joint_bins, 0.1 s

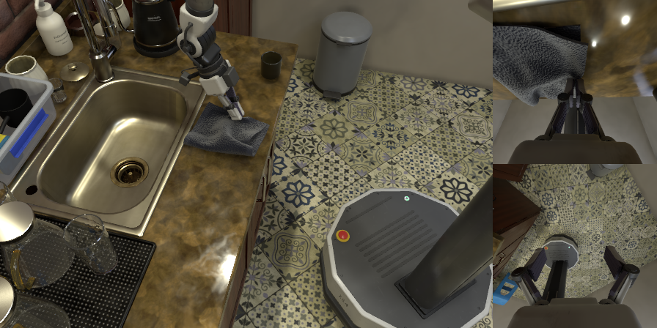R joints 114 0 67 0 -47 0, 679 -247 1054, 0 0 -100, 0 -100 0, 96. L joints 93 33 80 1 -37 3, 403 445 822, -34 -26 -91, 60 -80 0, 3. Torso joints 825. Camera -227 796 1569, 51 -31 -80, -51 -86 1

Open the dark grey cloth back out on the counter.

128 128 129 128 128 128 255 134 135 134 117 129 132 0 128
